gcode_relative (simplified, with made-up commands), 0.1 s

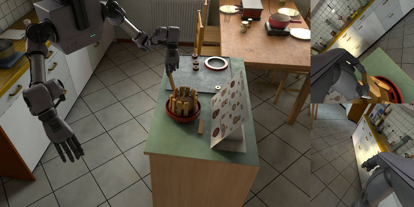R 592 -425 1182, 0 0 -100, 100 0 0, 96, tips 15 -12 123, 26 105 124, 5 106 125, -16 106 122, -40 102 103. L 464 286 1080, 10 3 -99, -56 83 -3, 10, tips 14 -30 124, 22 -65 125, 5 -45 63, -12 -43 56, -28 -40 51. Base. Camera 1247 -609 1929, -53 52 -67, 72 70 -3

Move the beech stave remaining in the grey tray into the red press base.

T2 G91 G1 X3.3 Y0.5 Z-24.7 A-0.7 B1.4 C-0.8 S0.0
T2 M100 (thumb) -1.0 2.0 0.0
T2 M100 (index) 0.0 -1.0 0.0
